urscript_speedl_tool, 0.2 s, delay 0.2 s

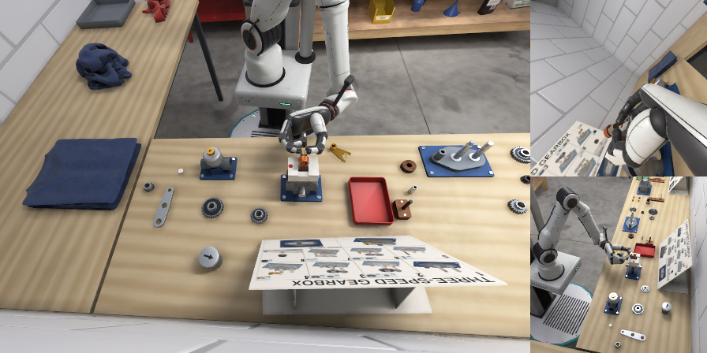R 56 562 380, -8 0 -100, -99 -10 8, 2, tips 25 49 155, 27 80 158, 9 64 89, -14 61 79, -31 59 72. Camera 721, -7 87 49, 100 8 0

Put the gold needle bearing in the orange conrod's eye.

speedl(in_tool([-0.002, -0.001, 0.004, 0.00, 0.00, 0.00]), a=5)
rq_move(255)
set_thumb([0.000, 0.000, 0.000])
set_index([0.000, 0.000, 0.000])
set_middle([0.000, 0.000, 0.000])
set_ring([0.000, 0.000, 0.000])
set_little([0.000, 0.000, 0.000])
